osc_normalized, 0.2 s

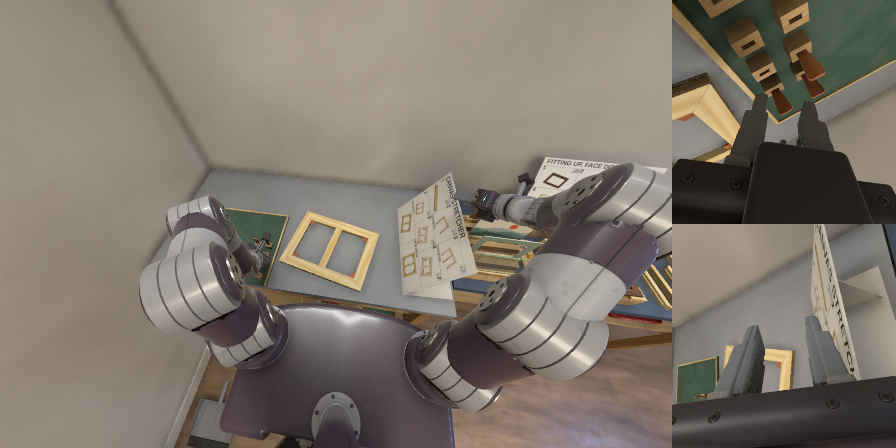R 524 -316 347, 68 39 -62, 4 -87 -50, 40. L 362 366 99, 59 25 -77, 34 79 51, 31. Base. Camera 12 10 884, 55 9 -83, 15 -99 0

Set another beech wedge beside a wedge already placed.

[0.004, 0.003, -0.001, 0.000, 0.000, 0.000, 0.15, -0.020, 0.104, 0.007, -0.333, -0.230, 0.174, 0.34, 0.000, 0.000, 0.000]
